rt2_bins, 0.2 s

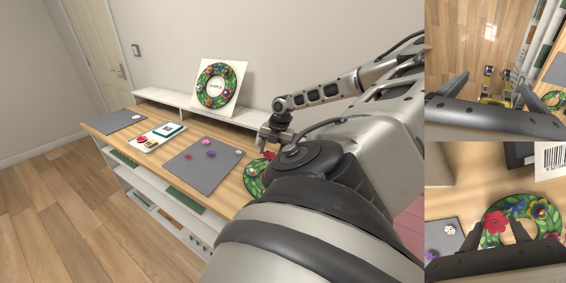R 150 -592 60, 0 0 -100, -100 -1 0, 57. L 389 106 395, 0 0 -100, 0 -100 0, 110. Base. Head -56 35. Camera 89 -73 446, 46 -68 -57, -83 -56 0

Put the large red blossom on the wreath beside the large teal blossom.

0 127 132 120 128 128 128 128 128 128 128 128 128 128 0 128 128 128 128 128
